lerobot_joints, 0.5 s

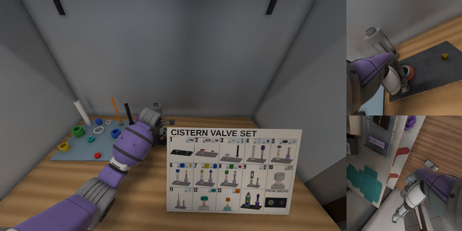R joints -22 29 -9 104 -101 43 -116, 140 -107 677, 11 99 -12, 17 -14 -97, 96, tips 15 -12 123, 21 106 124, 4 106 125, -13 107 122. L joints 56 12 -20 91 8 -87 38, 591 139 856, -6 -14 -99, -96 -26 9, 0, tips 18 -36 106, 19 -55 108, 7 -44 67, -10 -41 60. Torso joints 440. Base. Head 9 37. Camera 168 13 1338, 79 12 -61, 15 -99 0
{"right_j1.pos": -22.0, "right_j2.pos": 29.5, "right_j3.pos": -8.8, "right_j4.pos": 104.2, "right_j5.pos": -100.7, "right_j6.pos": 42.8, "right_j7.pos": -116.4, "right_grip.pos": 100, "right_thumb_x.pos": 15.0, "right_thumb_y.pos": -12.1, "right_thumb_z.pos": 123.1, "right_index_x.pos": 21.1, "right_index_y.pos": 105.7, "right_index_z.pos": 124.2, "right_middle_x.pos": 4.0, "right_middle_y.pos": 106.4, "right_middle_z.pos": 125.3, "right_ring_x.pos": -12.5, "right_ring_y.pos": 106.7, "right_ring_z.pos": 121.6, "left_j1.pos": 55.9, "left_j2.pos": 11.7, "left_j3.pos": -20.4, "left_j4.pos": 91.2, "left_j5.pos": 8.0, "left_j6.pos": -87.0, "left_j7.pos": 37.6, "left_grip.pos": 0, "left_thumb_x.pos": 17.6, "left_thumb_y.pos": -35.9, "left_thumb_z.pos": 106.2, "left_index_x.pos": 19.0, "left_index_y.pos": -54.6, "left_index_z.pos": 107.7, "left_middle_x.pos": 6.5, "left_middle_y.pos": -44.2, "left_middle_z.pos": 66.9, "left_ring_x.pos": -9.9, "left_ring_y.pos": -41.0, "left_ring_z.pos": 59.8, "t1.pos": 440.3, "forward.pos": 0.0, "left.pos": 0.0, "turn_left.pos": 0.0, "pan.pos": 8.7, "tilt.pos": 37.4}

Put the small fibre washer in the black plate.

{"right_j1.pos": -22.0, "right_j2.pos": 29.5, "right_j3.pos": -8.8, "right_j4.pos": 104.2, "right_j5.pos": -100.7, "right_j6.pos": 42.8, "right_j7.pos": -116.4, "right_grip.pos": 100, "right_thumb_x.pos": 14.9, "right_thumb_y.pos": -12.0, "right_thumb_z.pos": 123.1, "right_index_x.pos": 21.1, "right_index_y.pos": 105.6, "right_index_z.pos": 124.3, "right_middle_x.pos": 3.9, "right_middle_y.pos": 106.3, "right_middle_z.pos": 125.3, "right_ring_x.pos": -12.6, "right_ring_y.pos": 106.7, "right_ring_z.pos": 121.6, "left_j1.pos": 56.1, "left_j2.pos": 12.1, "left_j3.pos": -20.0, "left_j4.pos": 92.1, "left_j5.pos": 8.4, "left_j6.pos": -88.1, "left_j7.pos": 37.3, "left_grip.pos": 10, "left_thumb_x.pos": 17.1, "left_thumb_y.pos": -27.1, "left_thumb_z.pos": 106.6, "left_index_x.pos": 17.5, "left_index_y.pos": -66.9, "left_index_z.pos": 107.7, "left_middle_x.pos": 6.5, "left_middle_y.pos": -43.3, "left_middle_z.pos": 73.5, "left_ring_x.pos": -9.9, "left_ring_y.pos": -40.0, "left_ring_z.pos": 65.5, "t1.pos": 440.3, "forward.pos": -0.1, "left.pos": 0.0, "turn_left.pos": 0.0, "pan.pos": 8.7, "tilt.pos": 37.4}
